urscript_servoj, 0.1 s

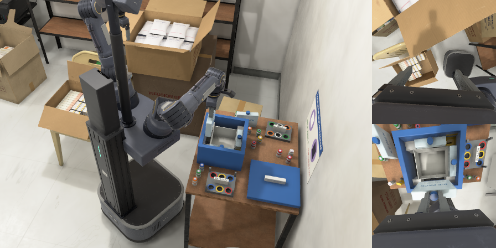R joints -43 -35 -40 127 -42 86 71, 221 -349 255, 0 0 -100, -84 -54 0, 21. L joints 28 -2 -4 98 -18 74 -29, 310 455 292, 0 0 -100, 0 -100 0, 110. Torso joints 512. Base. Camera -754 -1111 1436, 51 48 -72, 71 -71 2
servoj([-0.7492, -0.6150, -0.7020, 2.2120, -0.7285, 1.5076, 1.2328]) # right
rq_move(206) # right
servoj([0.4963, -0.0418, -0.0671, 1.7174, -0.3095, 1.2874, -0.5029]) # left
rq_move(0) # left
set_torso([0.512])
set_base([0.000, 0.000, 0.0000])

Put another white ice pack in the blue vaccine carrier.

servoj([-0.7567, -0.6008, -0.8027, 2.2872, -0.7833, 1.3898, 1.2351]) # right
rq_move(229) # right
set_base([0.000, 0.000, -0.0002])
